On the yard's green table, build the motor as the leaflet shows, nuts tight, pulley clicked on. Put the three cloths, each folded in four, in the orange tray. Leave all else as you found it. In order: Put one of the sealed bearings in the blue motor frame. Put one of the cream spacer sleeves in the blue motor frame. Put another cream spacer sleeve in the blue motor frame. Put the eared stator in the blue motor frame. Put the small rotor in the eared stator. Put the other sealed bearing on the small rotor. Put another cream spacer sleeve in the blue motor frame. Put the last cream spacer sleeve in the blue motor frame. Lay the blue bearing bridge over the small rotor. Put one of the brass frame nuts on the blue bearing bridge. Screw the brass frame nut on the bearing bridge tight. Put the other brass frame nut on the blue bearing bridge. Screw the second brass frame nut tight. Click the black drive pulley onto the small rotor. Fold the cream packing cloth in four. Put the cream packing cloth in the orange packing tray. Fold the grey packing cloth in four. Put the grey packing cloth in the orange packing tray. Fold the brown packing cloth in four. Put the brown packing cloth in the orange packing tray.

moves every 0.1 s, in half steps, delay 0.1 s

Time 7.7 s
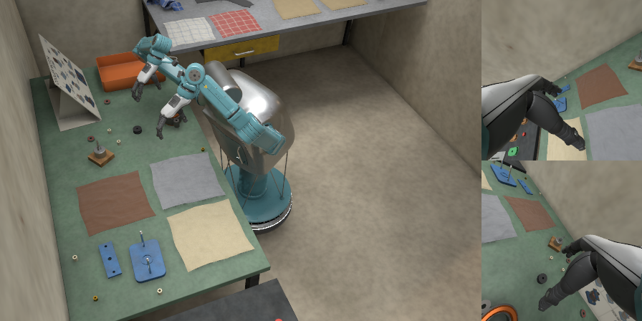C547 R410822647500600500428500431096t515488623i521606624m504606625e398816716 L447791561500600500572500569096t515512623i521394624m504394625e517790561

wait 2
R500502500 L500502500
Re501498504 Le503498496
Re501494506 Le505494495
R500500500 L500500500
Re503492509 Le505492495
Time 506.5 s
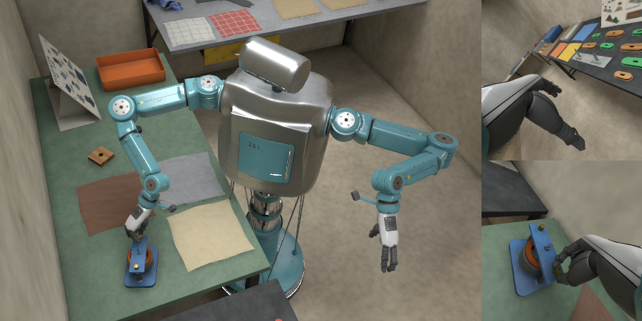C547 R422848481500600500424500435000t505539624i525553625m506545569e407768555 L611794436500600500484500599096t515512623i521394624m504394625e664757506

hold
Rt510507498i497493497
hold
Rt510509497i497492496
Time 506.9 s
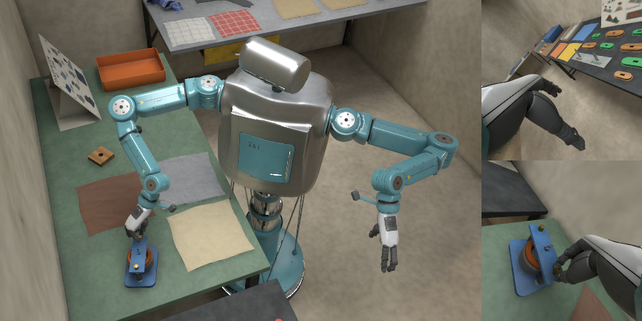C547 R422848481500600500424500435000t507537625i522555626m506545569e407768555 L611794436500600500484500599096t515512623i521394624m504394625e664757506

Ri497491496
Rt510510496i497490496
Rt509511496
Ri499489496
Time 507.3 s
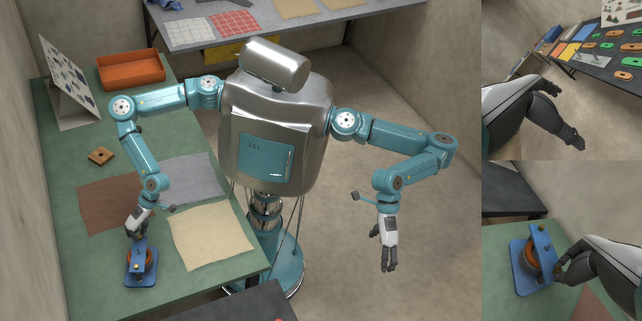C547 R422848481500600500424500435001t510535625i519557626m506545569e407768555 L611794436500600500484500599096t515512623i521394624m504394625e664757506

Rt503500500i498500500
Rt502498500i498503500
Rt502496500i499505500
Rt499497499i501503499
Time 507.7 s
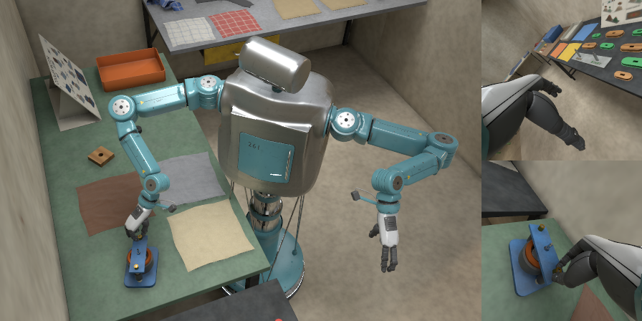C547 R422848481500600500424500435004t514533625i516559626m506545569e407768555 L611794436500600500484500599096t515512623i521394624m504394625e664757506

Rt494499500i505501500
Rt490503500i510497500
Rt489506500i510495500
Rt494507500i506494500
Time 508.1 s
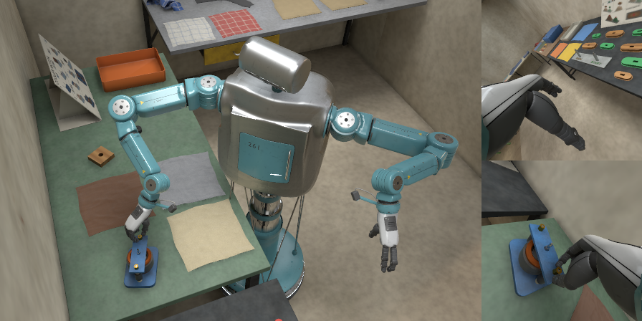C547 R422848481500600500424500435007t509531625i521561626m506545569e407768555 L611794436500600500484500599096t515512623i521394624m504394625e664757506

Rt501508499i500492498
Rt508510498i496489497
Rt510511498i495489497
Rt510506499i496493498
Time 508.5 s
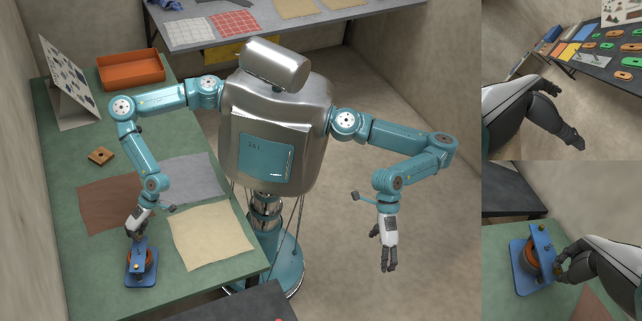C547 R422848481500600500424500435000t505539624i525553625m506545569e407768555 L611794436500600500484500599096t515512623i521394624m504394625e664757506

Ri496493497
Rt510506499i496493497
Rt510508498
Rt510509497i497491496
